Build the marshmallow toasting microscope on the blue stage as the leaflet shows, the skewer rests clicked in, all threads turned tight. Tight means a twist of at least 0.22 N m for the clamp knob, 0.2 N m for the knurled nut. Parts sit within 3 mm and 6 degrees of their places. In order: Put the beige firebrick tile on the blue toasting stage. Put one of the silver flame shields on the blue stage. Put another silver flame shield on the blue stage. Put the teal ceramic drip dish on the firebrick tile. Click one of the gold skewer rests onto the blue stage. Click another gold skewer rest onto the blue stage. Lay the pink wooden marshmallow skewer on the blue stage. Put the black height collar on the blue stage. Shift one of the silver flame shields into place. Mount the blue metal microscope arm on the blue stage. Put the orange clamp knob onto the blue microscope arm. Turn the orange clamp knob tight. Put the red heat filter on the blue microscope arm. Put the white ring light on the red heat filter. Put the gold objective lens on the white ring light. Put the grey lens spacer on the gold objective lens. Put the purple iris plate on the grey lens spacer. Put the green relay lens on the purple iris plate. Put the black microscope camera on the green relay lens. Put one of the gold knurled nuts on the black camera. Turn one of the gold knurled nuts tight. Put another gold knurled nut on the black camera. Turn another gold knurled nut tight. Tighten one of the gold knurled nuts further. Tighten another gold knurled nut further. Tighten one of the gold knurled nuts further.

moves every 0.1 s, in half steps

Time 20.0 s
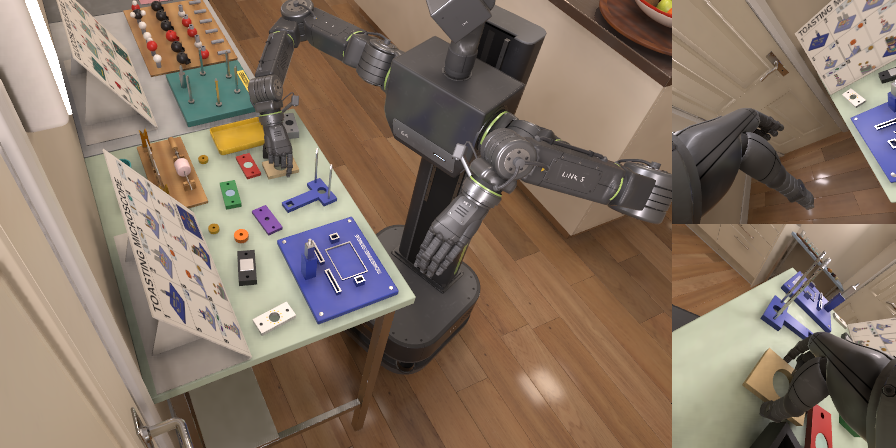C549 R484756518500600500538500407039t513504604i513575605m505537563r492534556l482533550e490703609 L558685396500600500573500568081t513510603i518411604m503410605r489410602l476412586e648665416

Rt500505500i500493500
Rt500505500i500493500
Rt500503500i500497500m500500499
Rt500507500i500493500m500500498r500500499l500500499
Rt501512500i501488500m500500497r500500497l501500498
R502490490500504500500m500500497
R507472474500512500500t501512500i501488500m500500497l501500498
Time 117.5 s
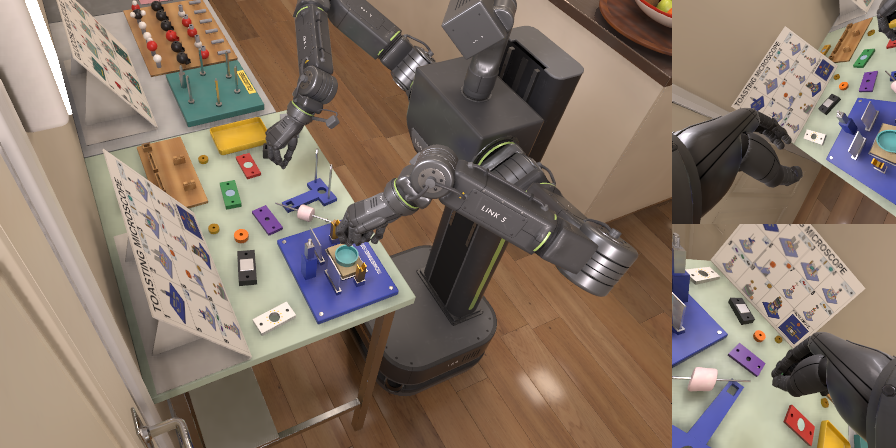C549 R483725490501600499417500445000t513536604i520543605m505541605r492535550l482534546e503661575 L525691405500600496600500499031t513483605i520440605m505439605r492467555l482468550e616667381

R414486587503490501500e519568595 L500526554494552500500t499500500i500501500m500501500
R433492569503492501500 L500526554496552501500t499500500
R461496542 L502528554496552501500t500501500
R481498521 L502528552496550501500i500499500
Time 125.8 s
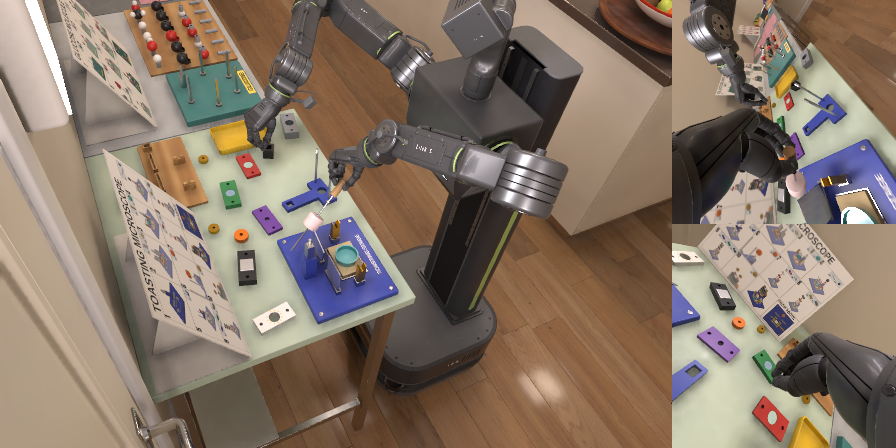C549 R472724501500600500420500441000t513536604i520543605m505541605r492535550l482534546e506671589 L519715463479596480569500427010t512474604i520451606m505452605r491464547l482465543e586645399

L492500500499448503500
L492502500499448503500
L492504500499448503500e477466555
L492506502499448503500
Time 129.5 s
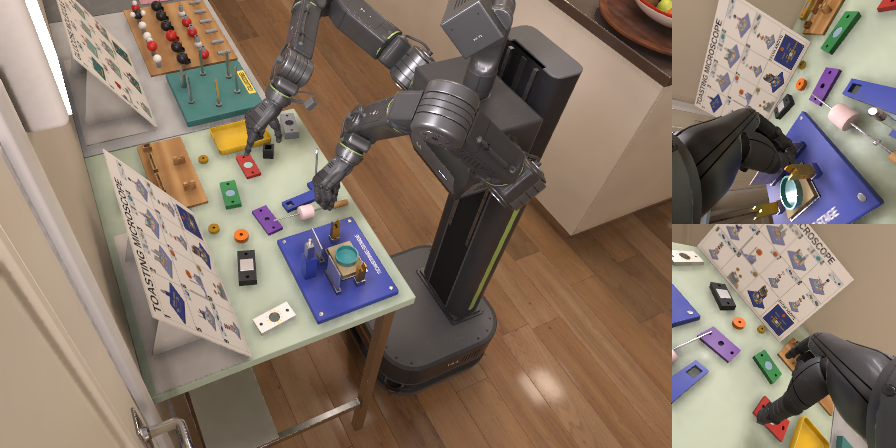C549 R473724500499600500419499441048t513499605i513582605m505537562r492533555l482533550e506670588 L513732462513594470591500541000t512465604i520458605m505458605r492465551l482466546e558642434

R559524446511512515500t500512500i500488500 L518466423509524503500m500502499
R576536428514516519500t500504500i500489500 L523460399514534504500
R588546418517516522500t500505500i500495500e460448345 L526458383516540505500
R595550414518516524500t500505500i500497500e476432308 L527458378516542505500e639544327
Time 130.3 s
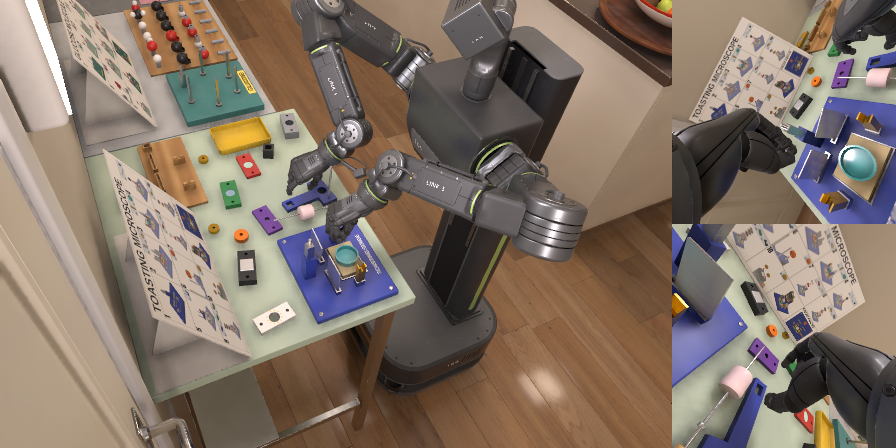C549 R497738477479596520411491454028t513512605i513567605m506537562r492534555l482533550e503652538 L519719427501599484600499500000t512465604i520458605m505458605r492465551l482466546e595656388

R535536472t500497500e530494396 L525458373516542499500e630622428
Re517500447 L525456377515542500500
R506508498 L523456378515544500500
L523458380514542498500
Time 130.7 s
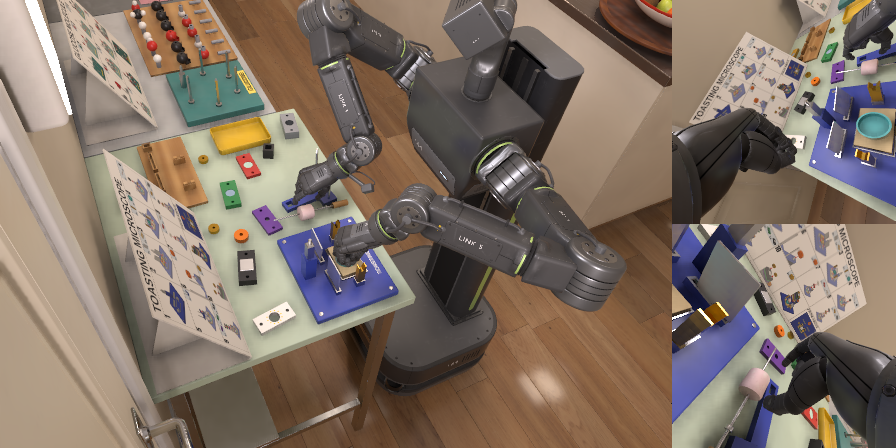C549 R500742474477595523411489456030t513510605i513568605m505537562r492534556l482533550e507651525 L523713407499600494597500477000t512465604i520458605m505458605r492465551l482466546e614674378

L519466393514538498500
L516476411511532496500
L512484444508522498500
hold
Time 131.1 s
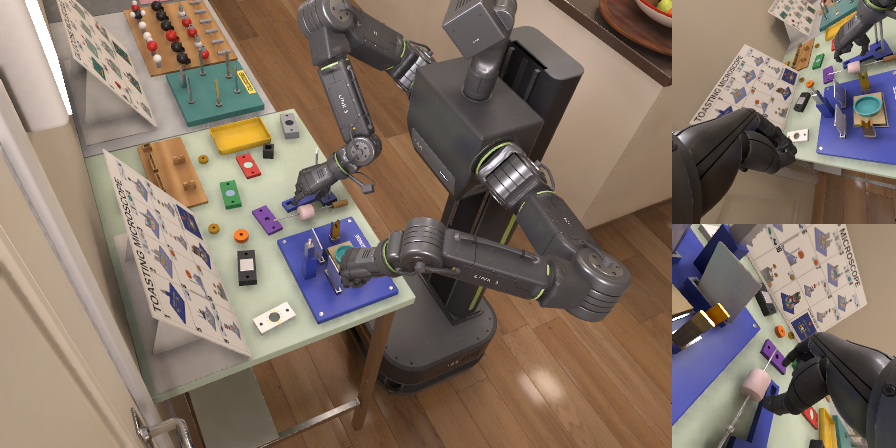C549 R500742474478595523411490456030t513510605i513568605m505537562r492534556l482533550e507651525 L525709394500600501592500462000t512465604i520458605m505458605r492465551l482466546e618679377

hold
L502498499
L501498502498500501500
hold
hold
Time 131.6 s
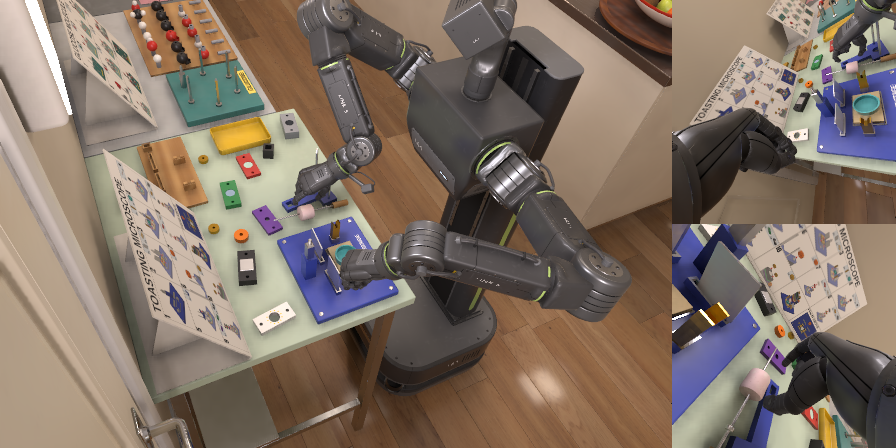C549 R500742474478595523411490456030t513510605i513568605m505537562r492534556l482533550e507651525 L525709393500600500592500461000t512465604i520458605m505458605r492465551l482466546e618679377

hold
hold
R501500504
R499500504 L499500504
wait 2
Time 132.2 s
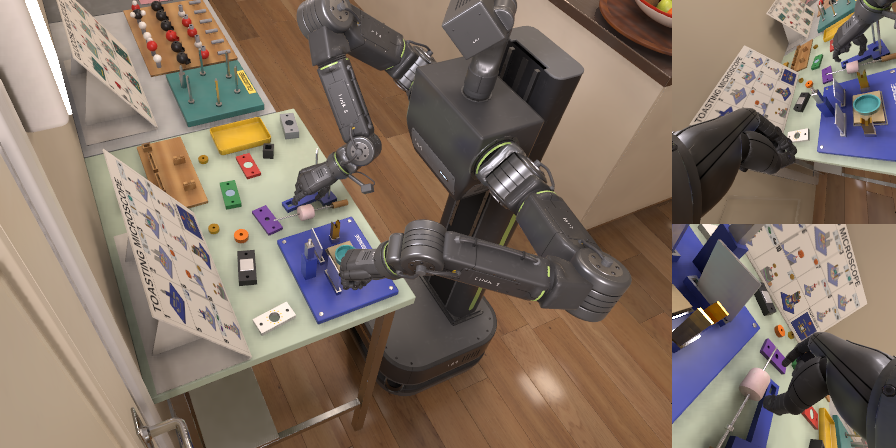C549 R500742474478595523411490456030t513510605i513568605m505537562r492534556l482533550e506651525 L525709393500600500592500461000t512465604i520458605m505458605r492465551l482466546e618679377

hold
hold
R501516504
R503532503499498503500
R503546503
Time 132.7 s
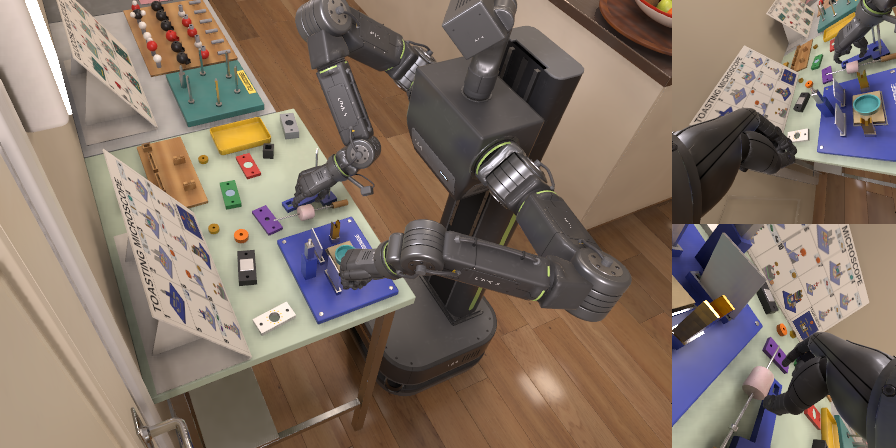C549 R500745474477595523411489456030t513510605i513568605m505537562r492534556l482533550e506652524 L525709393500600500592500461000t512465604i520458605m505458605r492465551l482466546e618679377

R503546501
R503534501
hold
hold
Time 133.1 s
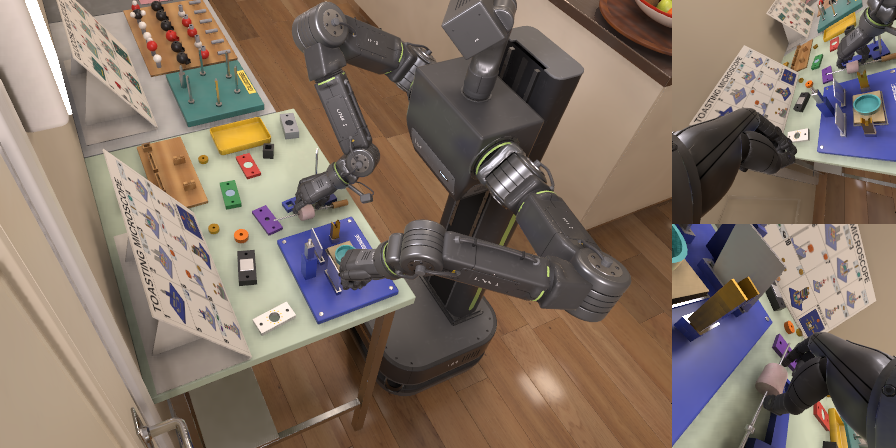C549 R500750474476595523411489456030t513510605i513568605m505537562r492534556l482533550e504657520 L525709393500600500592500461000t512465604i520458605m505458605r492465551l482466546e618679377

hold
R501500504
hold
hold
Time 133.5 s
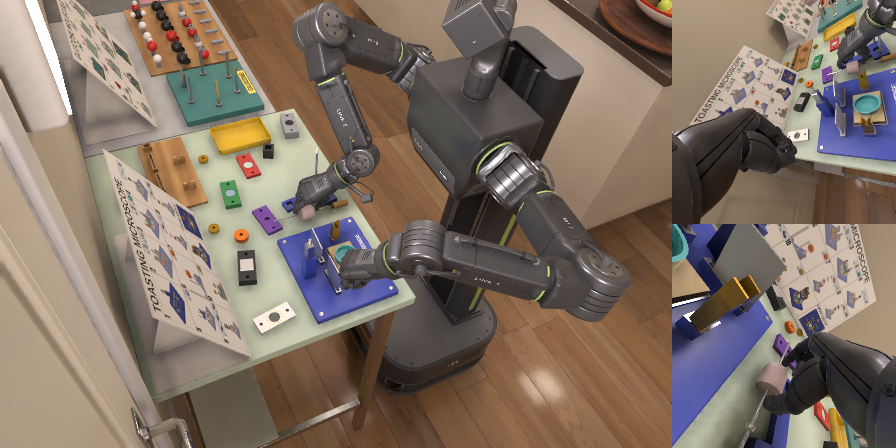C549 R500750474476595523411488456030t513510605i513568605m505537562r492534556l482533550e504657520 L525709393500600500592500461000t512465604i520458605m505458605r492465551l482466546e618679377

hold
hold
hold
hold
Rt500503500i500497500
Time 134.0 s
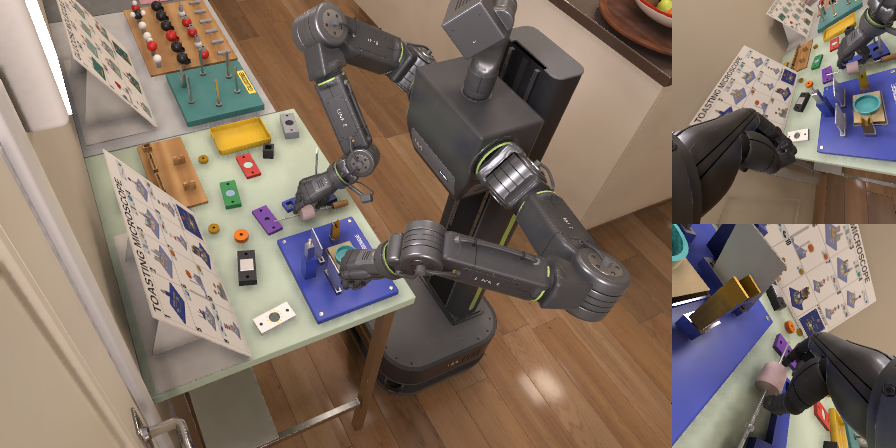C549 R500750475476595523411488456030t513510605i513568605m505537562r492534556l482533550e504657520 L525709393500600500592500461000t512465604i520458605m505458605r492465551l482466546e618679377

Rt500506500i500495500
Ri500495500
Rt500505500i500495500
Rt500504500i500495500
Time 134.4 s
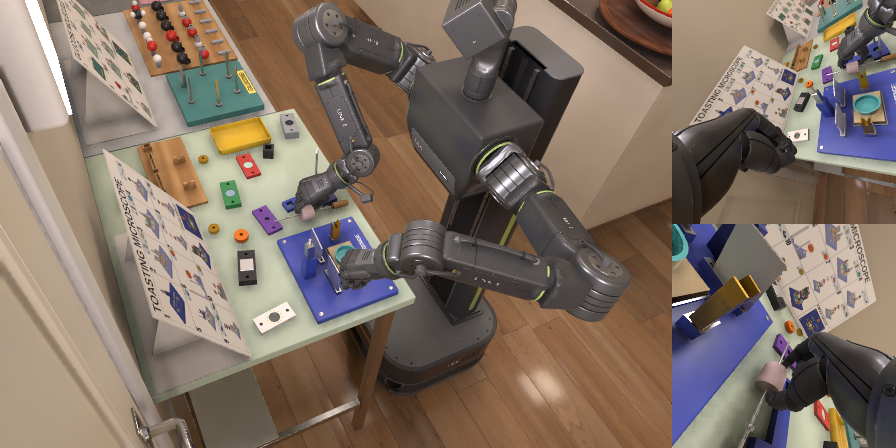C549 R500750475476595523411488456021t513516605i513562605m505537562r492534556l482533550e504657520 L525709393500600500592500461000t512465604i520458605m505458605r492465551l482466546e618679377

Rt500504500i500495500
Rt500501500i500499500
Rt500504499i500496499r500500499l500500499
Rt500508498i501491498m500500498r500500497l500500498
Rt500510498i501489498m500500497
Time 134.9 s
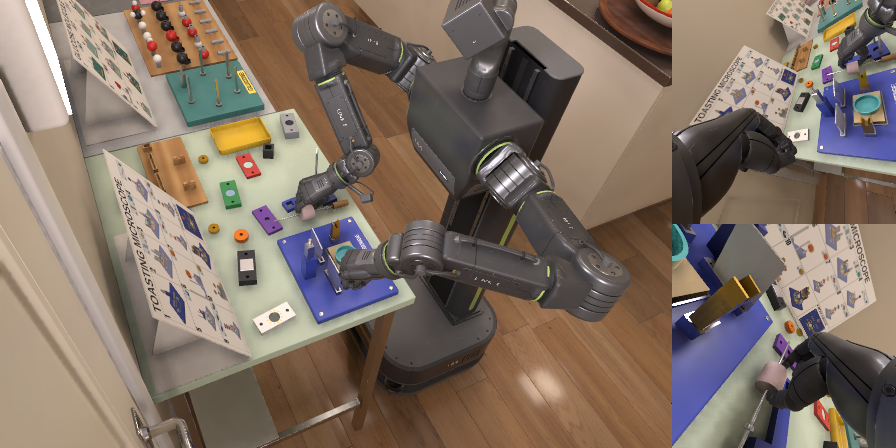C549 R500750475476595523411488456018t513518604i513560605m505537561r492534554l482533549e504657520 L525709393500600500592500461000t512465604i520458605m505458605r492465551l482466546e618679377

R501496502t501511498l501500498
R501484502m500500497r500500498l501500498
R501470502r500500498e510478513
R501458502m500500497r500500498l500500498e514470519
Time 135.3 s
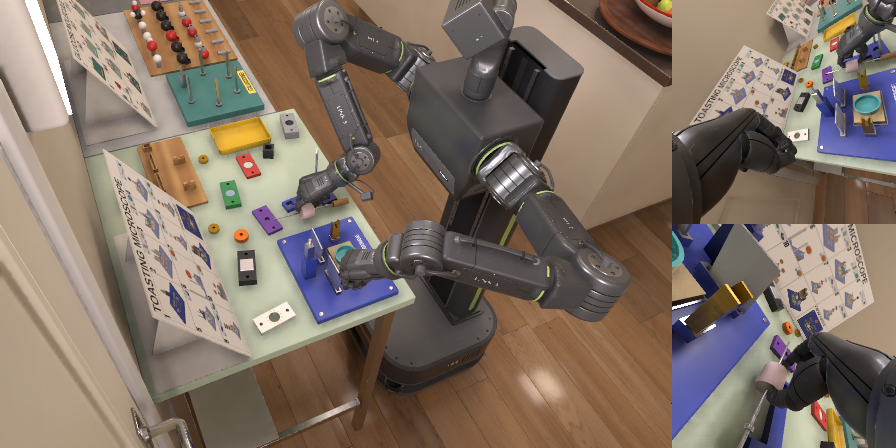C549 R500748474476594523411488455018t513518604i512560605m505537558r492534551l483533547e505656521 L525709393500600500592500461000t512465604i520458605m505458605r492465551l482466546e618679377

R501456502
R501468502m500500497r500500498l500500498
R501482504
R501492502m500500498r500500498l500501498
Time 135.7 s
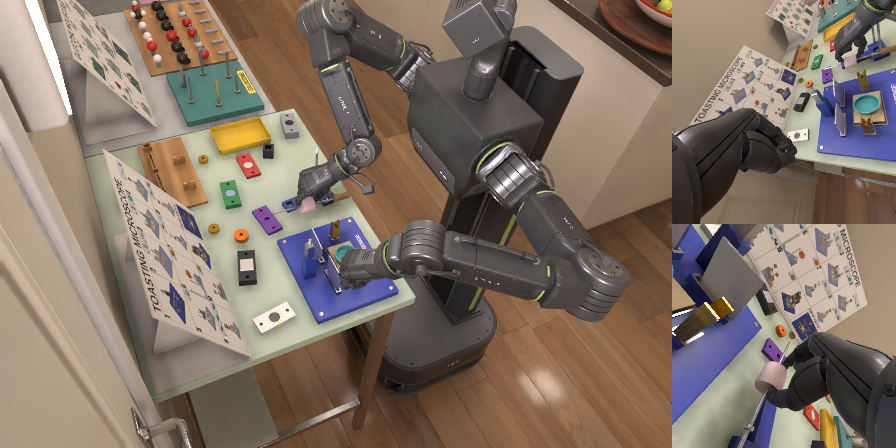C549 R500743474476595523411488456018t513518604i512560605m505537555r492534549l482533545e506652524 L525709393500600500592500461000t512465604i520458605m505458605r492465551l482466546e618679377

hold
hold
Rm500501499r499501499l500501499
R503496501
R507482496500490500500
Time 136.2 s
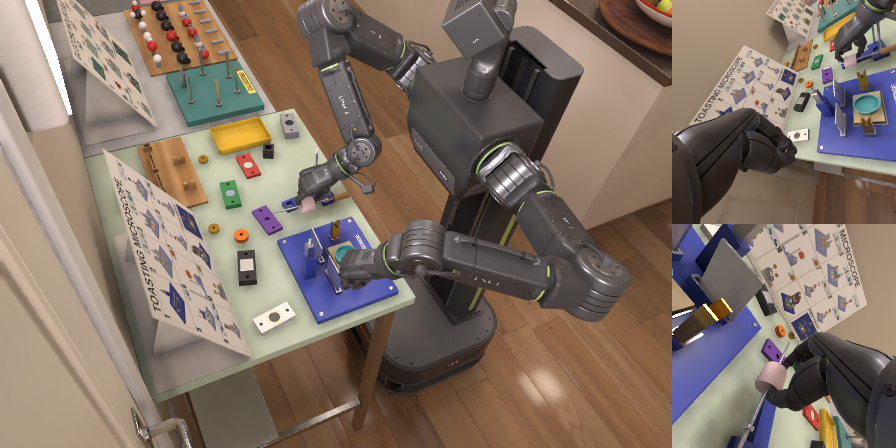C549 R500743474476595523411488455018t513518604i512560605m505538553r491535548l482535543e506652524 L525709393500600500592500461000t512465604i520458605m505458605r492465551l482466546e618679377

R513464488502480499500
R519452479502468499500i502489498r500501499
R525448471501458497500
R527448466501452497500
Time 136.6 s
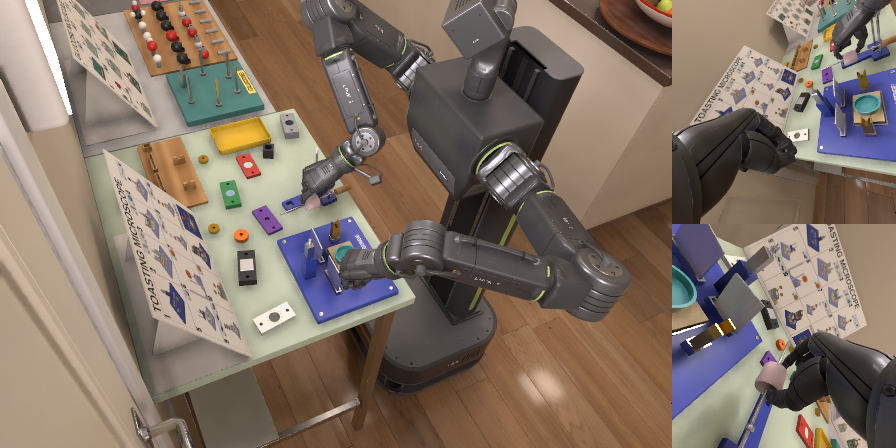C549 R503736470473594519420490441018t513518604i513560605m505538553r491535547l482535543e508648528 L525709393500600500592500461000t512465604i520458605m505458605r492465551l482466546e618679377

R529448464501450497500e513474536
R529450464502448499500e513476534
R529450464502448499500e513480534
R529454464504448499500
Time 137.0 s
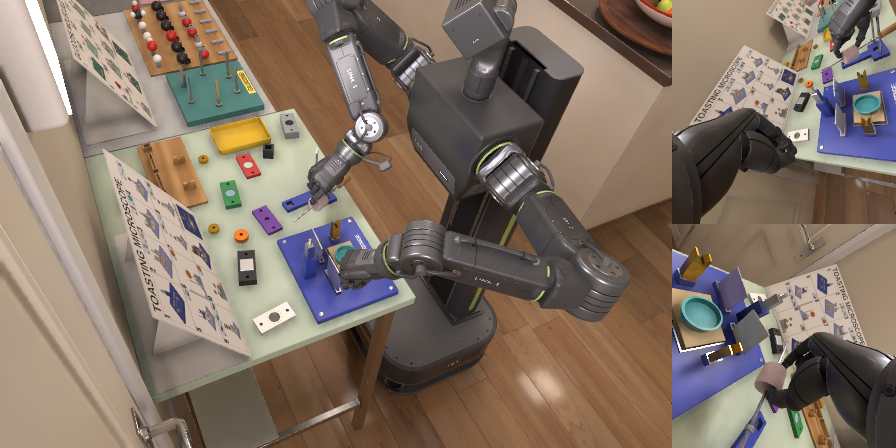C549 R507728464469594513440491420018t513518604i513560605m505538553r491536547l482535543e510644533 L525709393500600500592500461000t512465604i520458605m505458605r492465551l482466546e618679377

R529458464504448499500
R529464464501448497500
R529468464502448499500
R529474464502448499500
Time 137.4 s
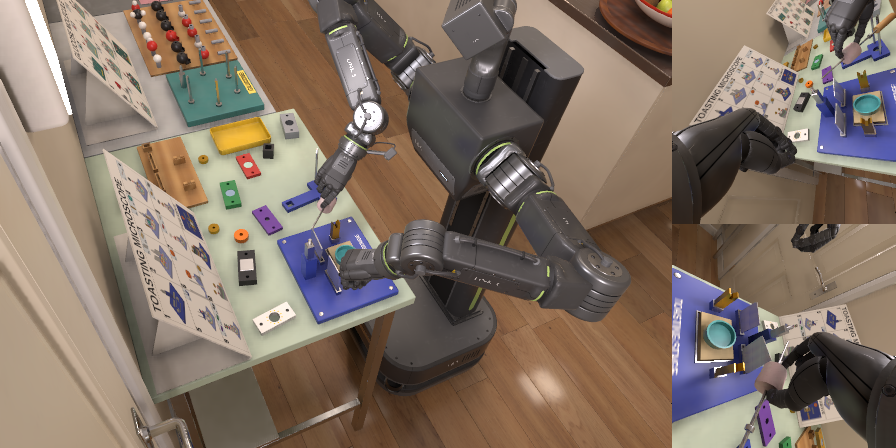C549 R512722458467594506465494407018t513518604i513560605m505538553r491536547l482535543e510643537 L525709393500600500592500461000t512465604i520458605m505458605r492465551l482466546e618680377

R529478464502450499500e498500507
R529486464502450499500e496502501
R529490464502450499500e495504497
R529496464502448499500e491508492
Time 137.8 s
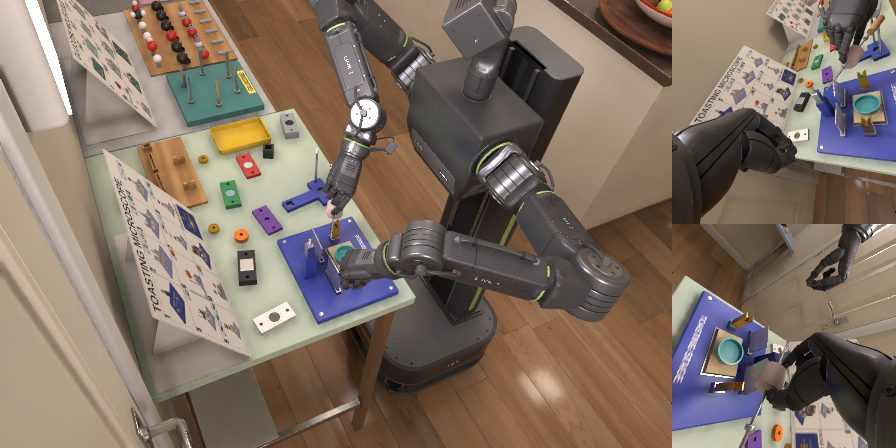C549 R516720451467594498492495400018t513518604i513560605m505538553r491536547l482535543e510643538 L525709393500600500592500461000t512465604i520458605m505458605r492465551l482466546e618680377

R527500464502448499500
R527502464503448501500
R527506464503448501500
R529514464501448502500
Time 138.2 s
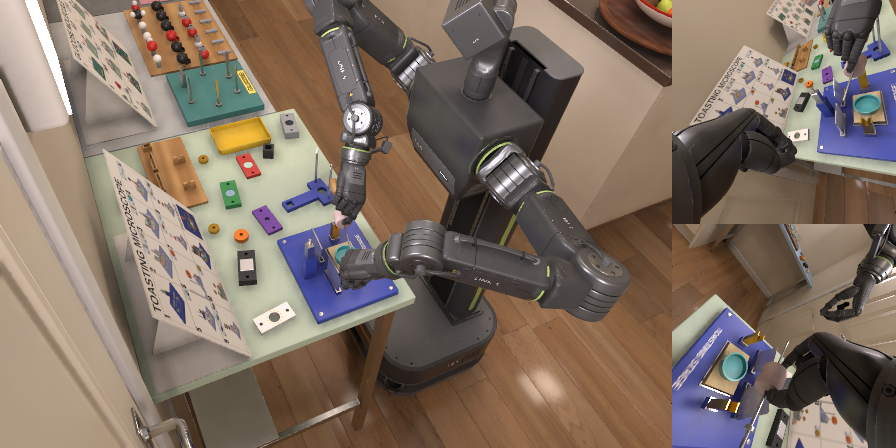C549 R520721445468594491520498402018t513518604i513560605m505538553r491536547l482535543e509645535 L525709393500600500592500461000t512465604i520458605m505458605r492465551l482466546e618679377

R527524466501450502500
R523544472500460500500e469548468
R515558481500472500500e463558470
R510550491500484500500e468550479
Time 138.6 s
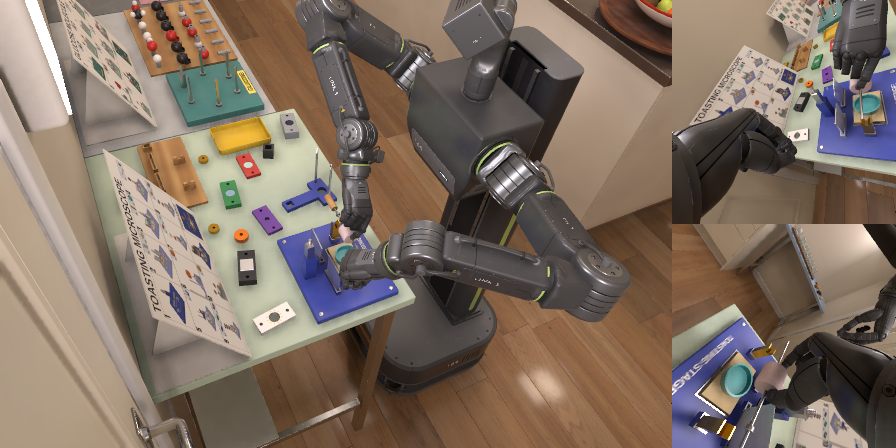C549 R524728440470594485541498409018t513518604i513560605m505538553r491536547l482535543e505651530 L525709393500600500592500461000t512465604i520458605m505458605r492465551l482466546e618680377

R506530498500492500500
hold
hold
hold
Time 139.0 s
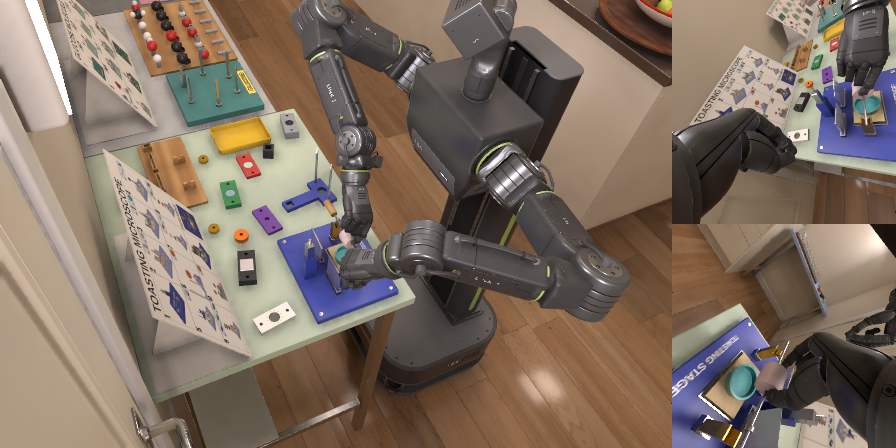C549 R524730440470594484543498410018t513518604i513560605m505538553r491536547l482535543e503654529 L525709393500600500592500461000t512465604i520458605m505458605r492465551l482466546e618680377

hold
R500510500497502499500
R500522500
R500528500497502499500
R501526502
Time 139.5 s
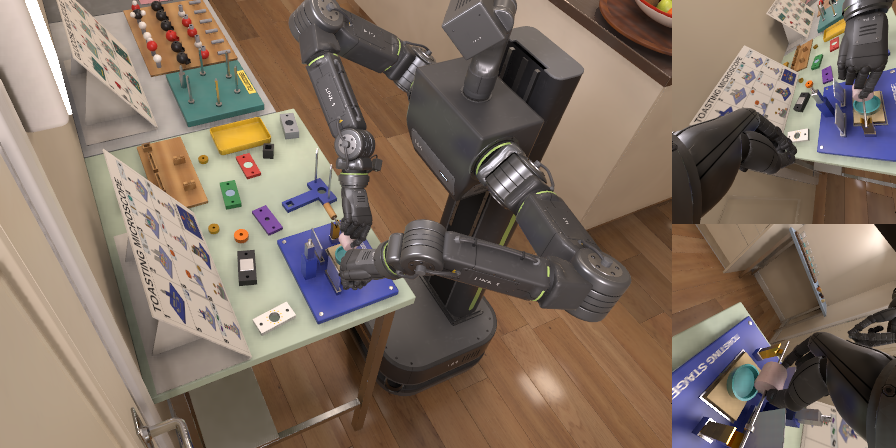C549 R524733439471594484542497409018t513518604i513560605m505538553r491536547l482535543e502657528 L525709393500600500592500461000t512465604i520458605m505458605r492465551l482466546e618680377

R501524502t502510498i500490498r500501500
R501520504
R501514504
hold
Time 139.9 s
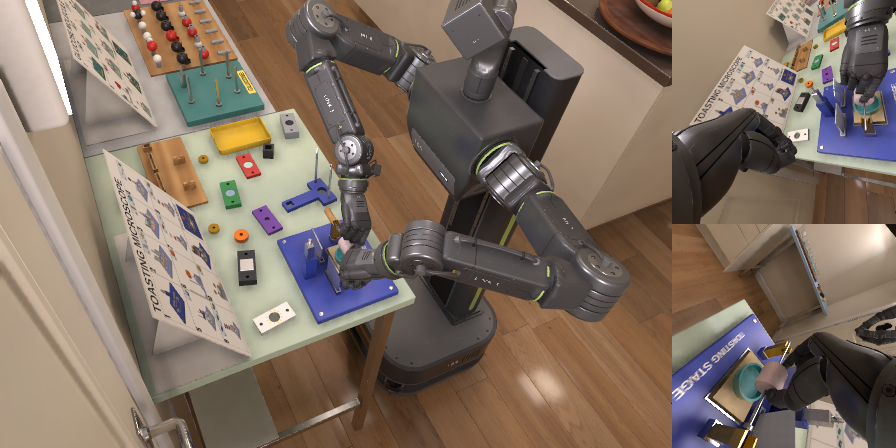C549 R524736439471594483542497409018t514518604i512560605m505538553r492536547l482535543e500660527 L525709393500600500592500461000t512465604i520458605m505458605r492465551l482466546e618680377

hold
hold
Rt501508499i501492499
R501500502t500503500i500497500
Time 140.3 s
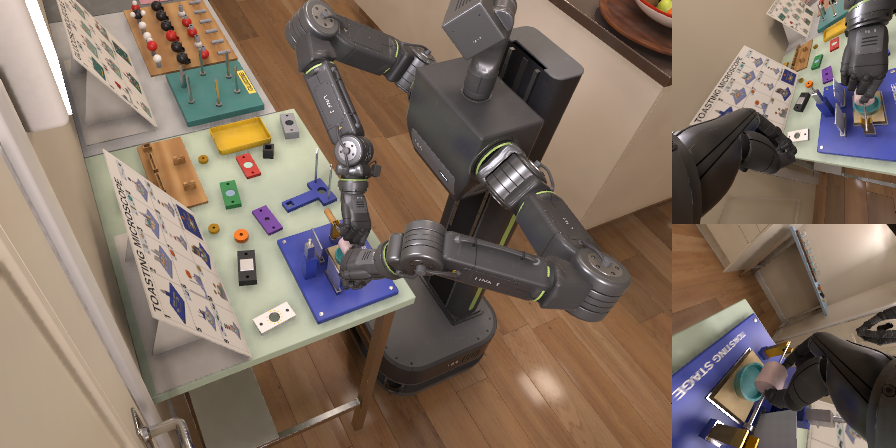C549 R524737439471594483542497409018t513518604i512560605m505538553r492536547l482535543e500660527 L525709393500600500592500461000t512465604i520458605m505458605r492465551l482466546e618680377

Rt500499500i500501500
Rt500499500i500501500
Rt500498500i500502500
Rt500498500i500502500
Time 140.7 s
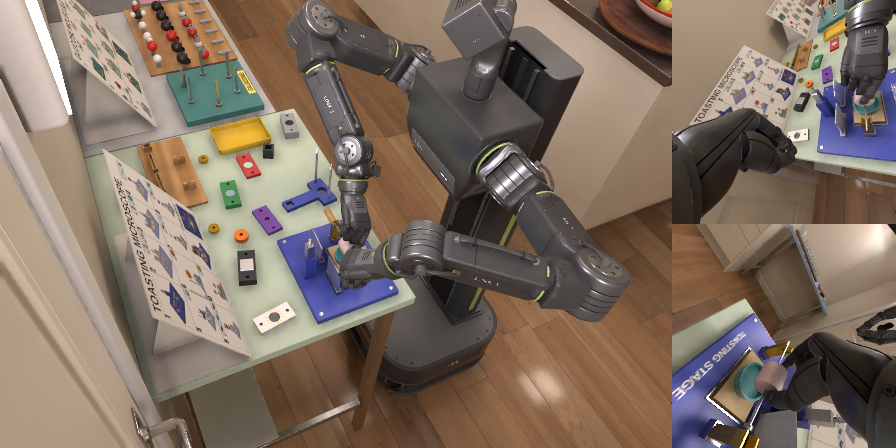C549 R524737439471594483542497409021t513516605i512562606m505538553r492536547l482535543e500660527 L525709393500600500592500461000t512465604i520458605m505458605r492465551l482466546e618680377

Rt500495500i500506500m500500501r500499501l500500501
Rm500499505r500500503l500499503
Rm500500505r500499504
Rm500500505l501499504
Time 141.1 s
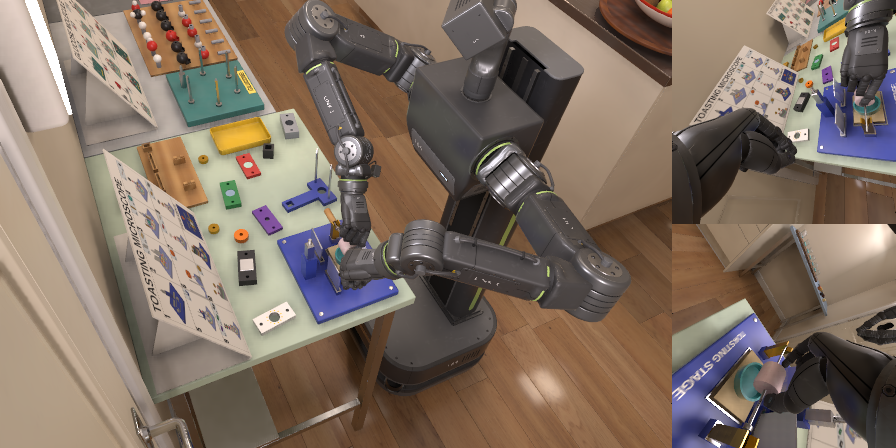C549 R524737439471594483542497409028t513512605i512568606m505537557r492536550l482534545e500660527 L525709393500600500592500461000t512465604i520458605m505458605r492465551l482466546e618680377

R501494502i501500500m500500505r500498503l500500503
R501470502m500499504r500499504
R500444506499502498500r500499503
R487424527501504496500l500500501
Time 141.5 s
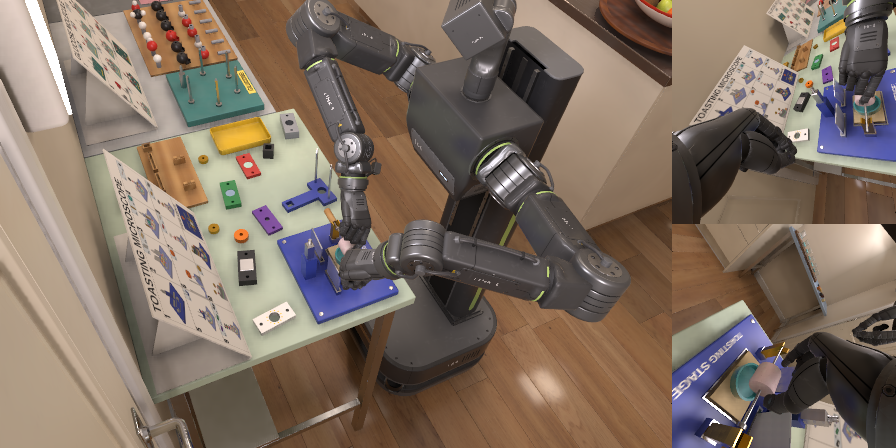C549 R524733439471594484542497409028t513511605i513568606m505536562r492534554l482534548e501658528 L525709393500600500592500461000t512465604i520458605m505458605r492465551l482466546e618680377

R472424553503508491500r500500501
R454448581506512486500r500500501e498478601
R440480604509514482500l501499501e481510619
R430506618510516478500e473536628
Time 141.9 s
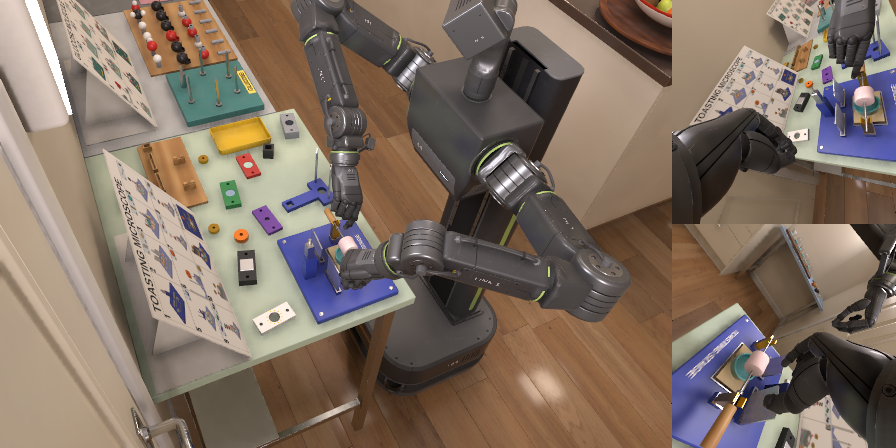C549 R518724449476596487536497407028t513511605i513568606m505536562r492534555l482534549e502653542 L525709393500600500592500461000t512465604i520458605m505458605r492465551l482466546e618680377

R428520625510516478500e473556634
R427528628509518476500e480568638
R429528629509518476500e490576637
R427530630509518476500e502580634
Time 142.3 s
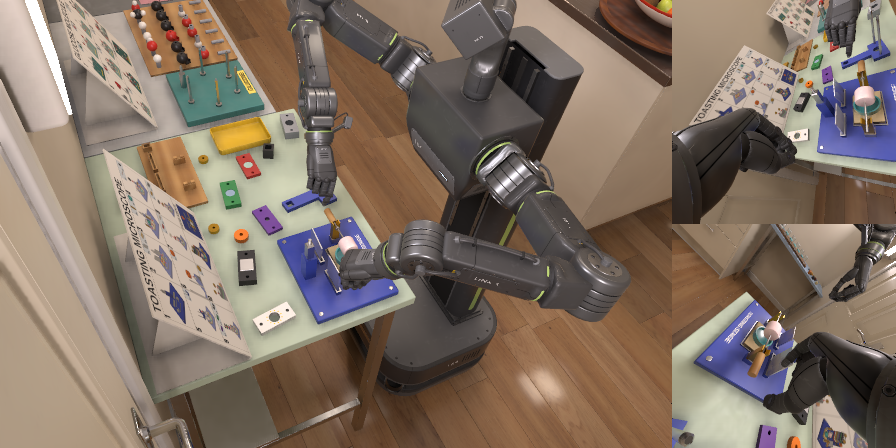C549 R507728469487599493527497404028t513511605i513568606m505536562r492534555l482533550e498662564 L525709393500600500592500461000t512465604i520458605m505458605r492465551l482466546e618680377

R427530630509518476500e513580628
R427530630509518476500e524576616
R427530630507518477500e532576609
R425530630507516477500e537572598
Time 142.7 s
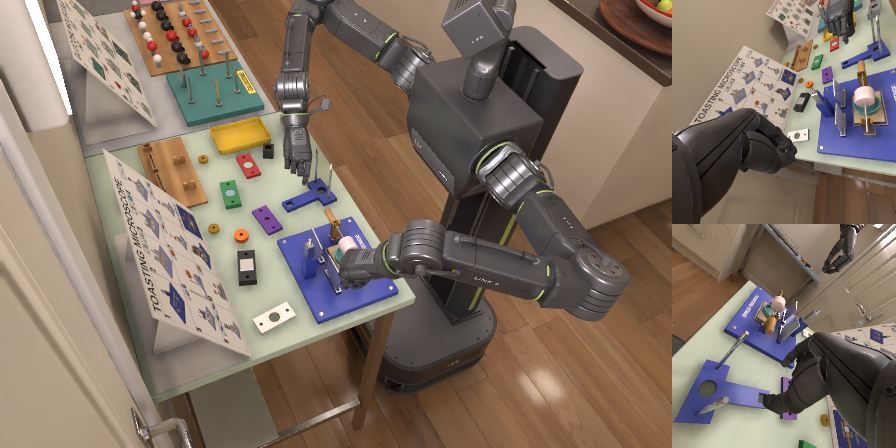C549 R495732489499600498517498402028t513511605i513568606m505536562r492534555l482533550e501674584 L525709393500600500592500461000t512465604i520458605m505458605r492465551l482466546e618680377

R425530630507516475500e542562587
R425530630507516475500e542556573
R427530630505518475500e541554563
R427530630505518475500e534554550
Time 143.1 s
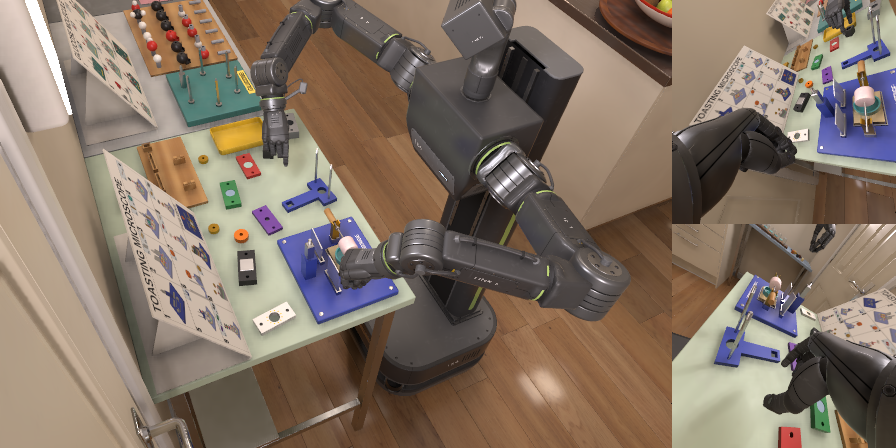C549 R484737509513599499508498400028t513511605i513568606m505536562r492534555l482533550e508684597 L525709393500600500592500461000t512465604i520458605m505458605r492465551l482466546e618680377

R429532627506518477500e529546539
R438536609504514480500e520532525
R453538586503510484500e510518512
R471530555
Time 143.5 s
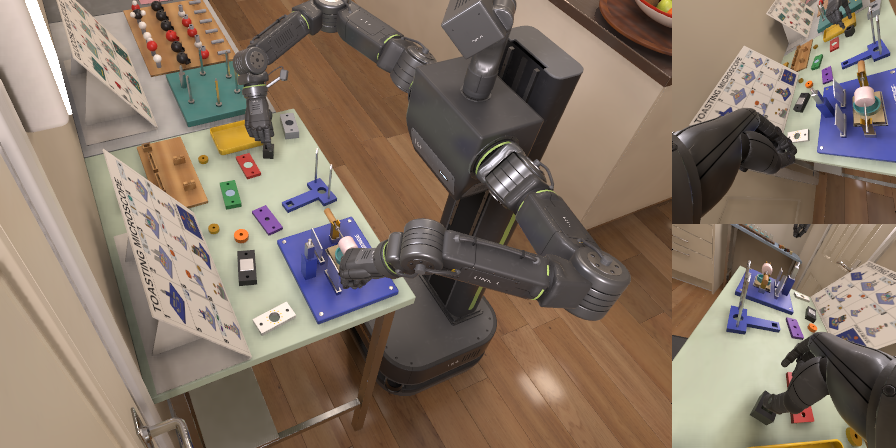C549 R474742527524597499500499400028t513511605i513568606m505536562r492534555l482533550e512690603 L525709393500600500592500461000t512465604i520458605m505458605r492465551l482466546e618680377

hold
R495506512502502499500
R501502504
hold
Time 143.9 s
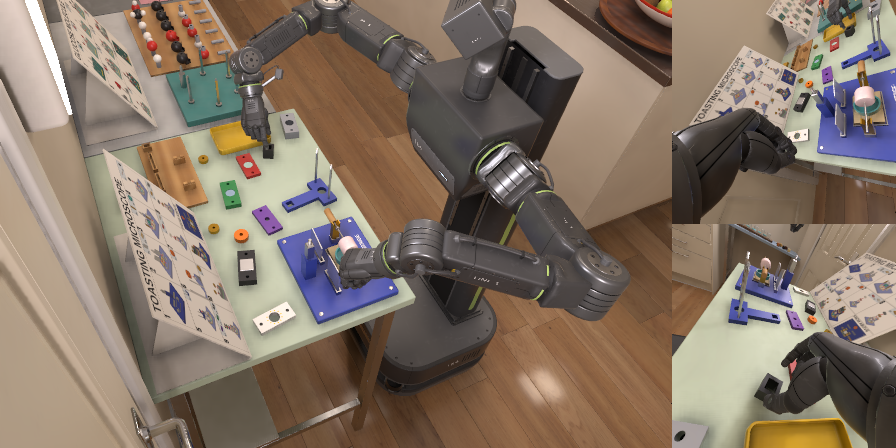C549 R472744530526597499498500400028t513511605i513568606m505536562r492534555l482533550e512691603 L525709393500600500592500461000t512465604i520458605m505458605r492465551l482466546e618680377

hold
hold
hold
R501498497
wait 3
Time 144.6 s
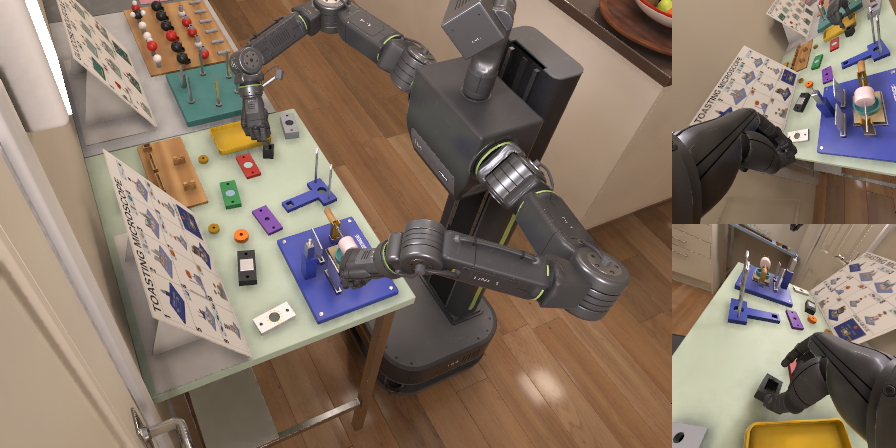C549 R472744530526597499498500400028t513511605i513568606m505536562r492534555l482533550e512691603 L525709393500600500592500461000t512465604i520458605m505458605r492465551l482466546e618680377

L503498501
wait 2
R504516501t500501500i500499500
R504534501
R505548503
R504548501
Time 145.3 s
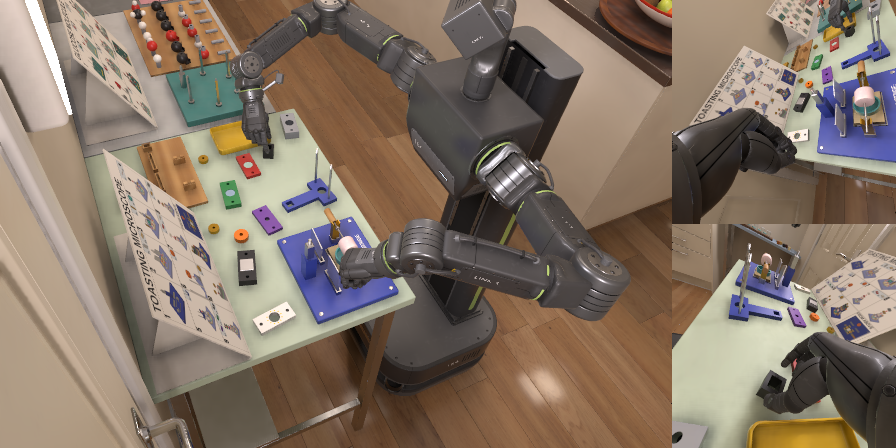C549 R472748530526597499498500400027t513512605i513567606m505536562r492534555l482533550e512692602 L525709393500600500592500461000t512465604i520458605m505458605r492465551l482466546e618680377

R503536501
hold
hold
hold
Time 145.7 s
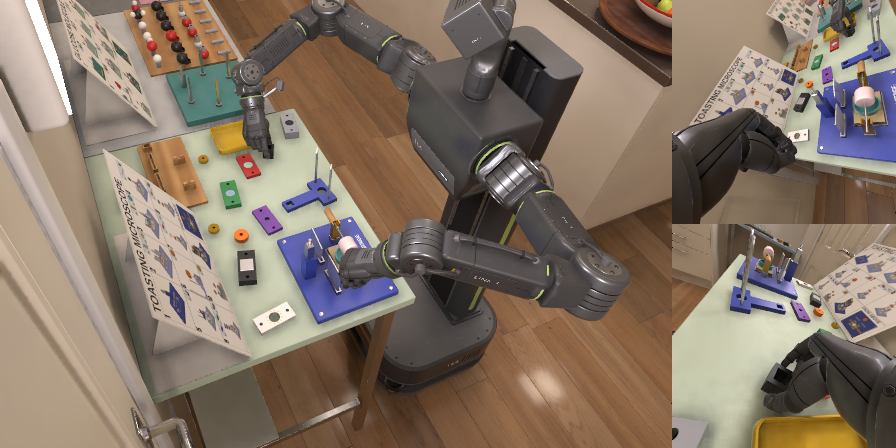C549 R472753530526596499498500400027t513512605i513567606m505536562r492534555l482533550e511693602 L525709393500600500592500461000t512465604i520458605m505458605r492465551l482466546e618680377

hold
Rt500503500i500497500
Rt500505500i500495500
Ri500495500
Rt500505500i500494500
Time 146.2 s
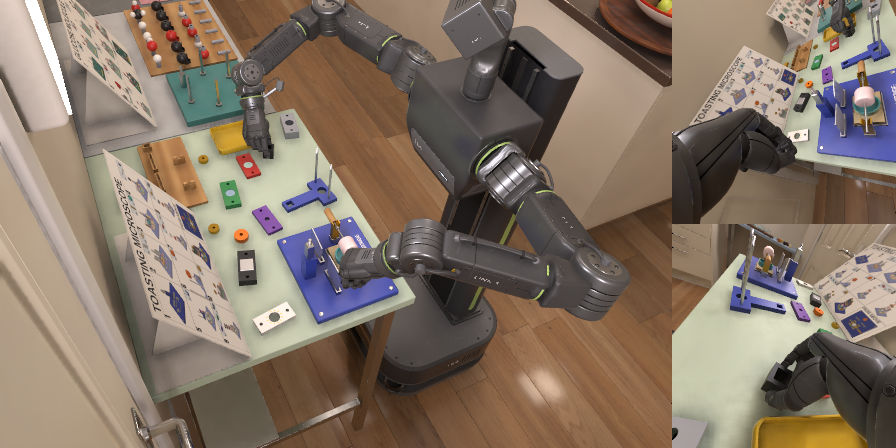C549 R472753530526597499498500400020t513516605i513562606m505536562r492534555l482533550e511693602 L525709393500600500592500461000t512465604i520458605m505458605r492465551l482466546e618680377

Rt500505500i500494500
Ri500494500
Rt500505500i500494500
Rt500504499i500495499
Rt500510498i501489497m500500499r500500498l500500499
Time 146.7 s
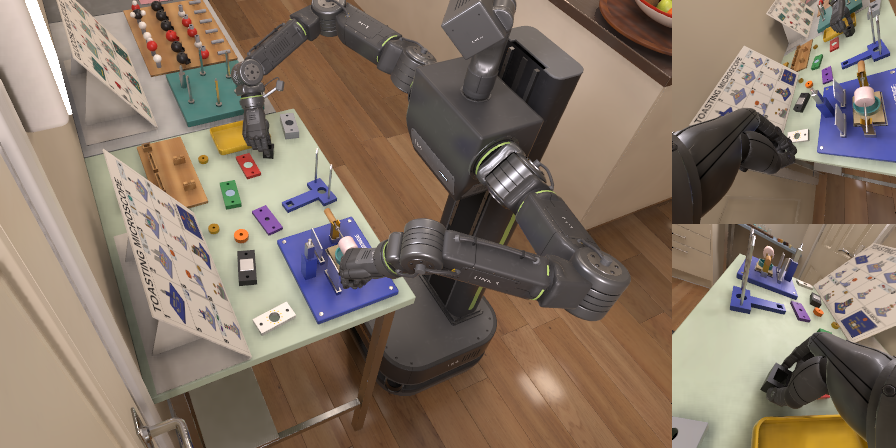C549 R472753530526597499498500400014t513520605i513557606m505536562r492534555l482533550e511693602 L525709393500600500592500461000t512465604i520458605m505458605r492465551l482466546e618680377

Rt501517495i502483494m500500497l500500498
R503494501t501519494i502482494r500500497
R504472499t501520494i503482494m500500497l501500498
R506446492m500500497r500500498l501500498
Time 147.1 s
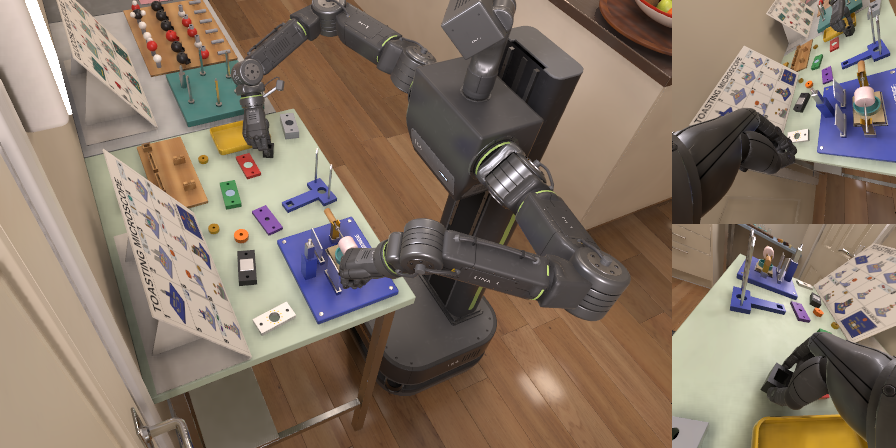C549 R472752530526597499498500400013t513521604i512556605m505536559r492534553l482533548e512693602 L525709393500600500592500461000t512465604i520458605m505458605r492465551l482466546e618680377

R513432462500496500500r500500498
R524432428500490500500m500500497r500500498l500500498
R533438398500486500500e457460449
R538444381500484500500m500500498r500500498l500500498e448458433
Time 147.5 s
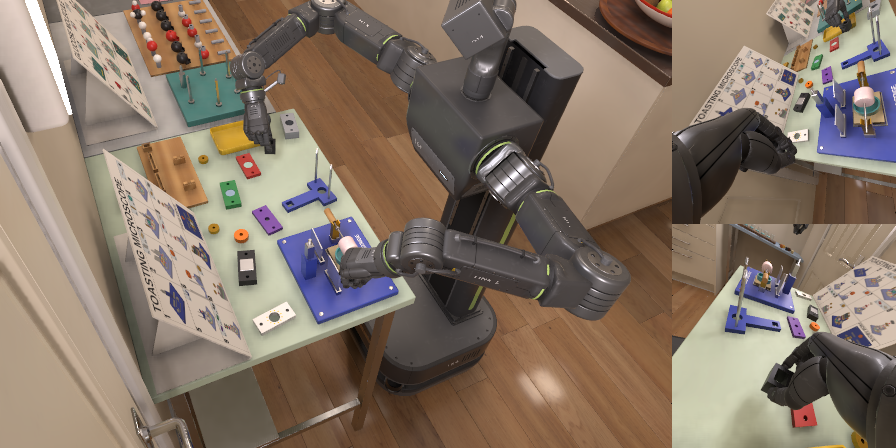C549 R475742521526597501502500400013t512521604i513556605m505536555r492533551l482533545e509689599 L525709394500600500592500461000t512465604i520458605m505458605r492465551l482466546e618680377

R540448374500484500500e446454422
R542450372500484500500m500501498r500501498l500501498e449454415
R542452372498484501500e450458407
R542450372498484501500e455458403
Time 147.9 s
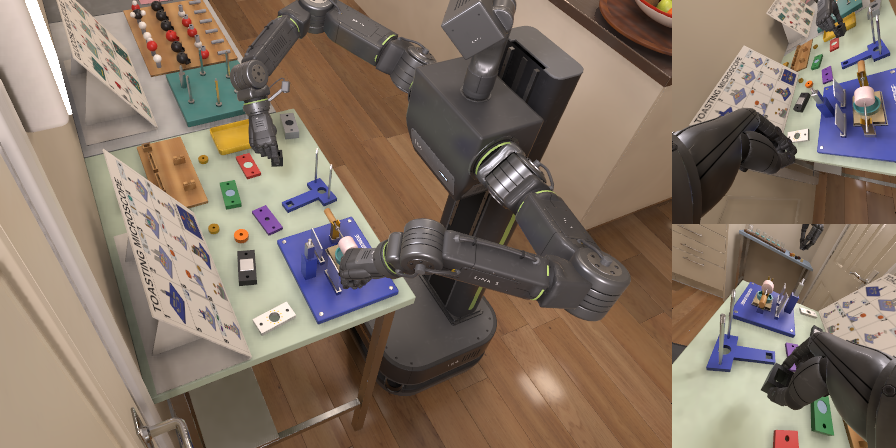C549 R481734501526597504511501401013t512521604i513556605m505537553r492534548l482534543e500682586 L525709393500600500592500461000t512465604i520458605m505458605r492465551l482466546e618680377

R542450372498484501500e459460395
R542450372497484499500t503519495r499501499l500501500e463464388
R542452372497484499500e468468384
R542452372497484499500e475472380
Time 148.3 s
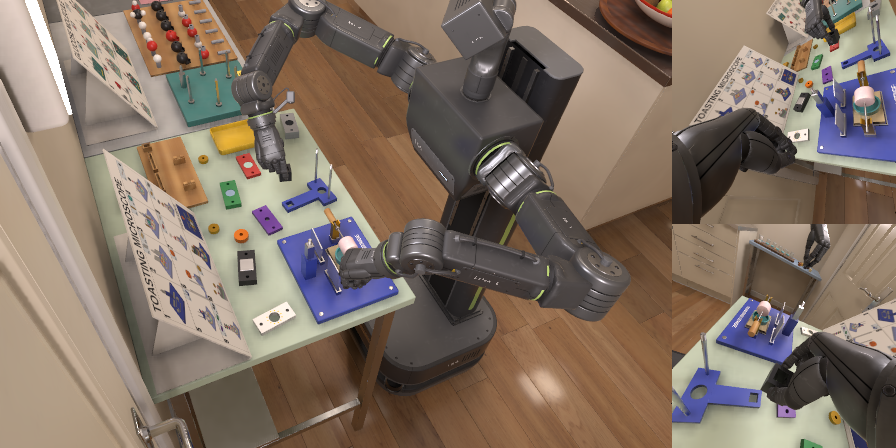C549 R487726481526597506520501402013t513521605i513556605m505537553r491535548l482535543e494675569 L525709393500600500592500461000t512465604i520458605m505458605r492465551l482466546e618680377

R542452372498484501500e482474376
R542450372498484501500t501520494r500501499
R542450372498484501500e491498371
R542450372498484501500e500500364
